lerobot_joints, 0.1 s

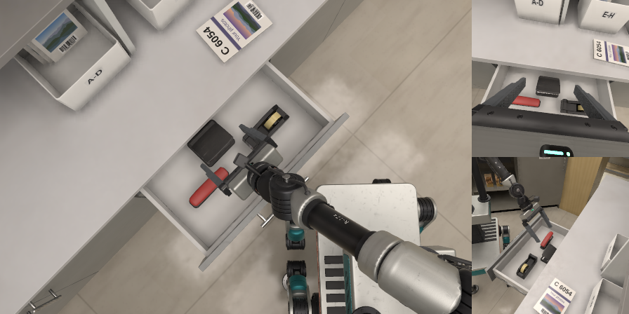R joints -78 20 -21 119 -46 4 -119, 352 481 978, 46 46 -76, 71 -71 0, 128. Torso joints 162. Camera 215 457 1917, 12 0 -99, -2 -100 0
{"j1.pos": -78.5, "j2.pos": 20.1, "j3.pos": -21.3, "j4.pos": 119.1, "j5.pos": -46.4, "j6.pos": 4.3, "j7.pos": -118.8, "grip.pos": 100, "t1.pos": 162.2}

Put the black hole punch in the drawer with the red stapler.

{"done": true}
